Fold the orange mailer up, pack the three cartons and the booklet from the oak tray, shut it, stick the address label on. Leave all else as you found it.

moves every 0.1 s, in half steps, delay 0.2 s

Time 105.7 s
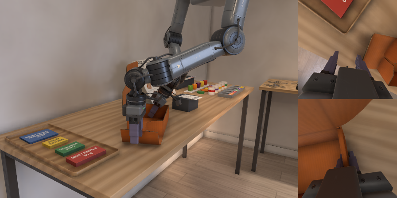C515 R504601545454588513521496598015e537507611 L491592451501600503519497598054e571507471

L509482540513500498500
L509478540513500498500
L508476543515500497500
L509480547515500497500
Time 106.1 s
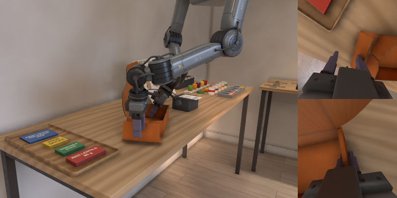C515 R504601545454588514521496598015e537507611 L493588459502599511519489598054e572508479

L509484550512500496500
L510492556
L511498561503500500500
L512504565
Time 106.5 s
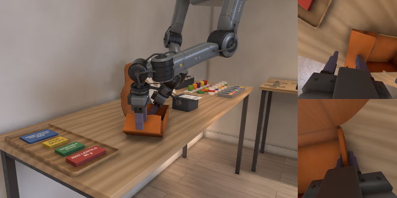C515 R504601545454588514521496598015e537507611 L495584470504598520518479596054e572508488

L512508565
L513510567
L512510562
L508508539
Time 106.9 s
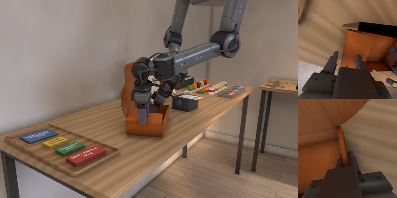C515 R504601545454588514521496598015e537507611 L497585484504598521518479596054e578508492

hold
hold
L497512502494498509500
L495522503488498518500
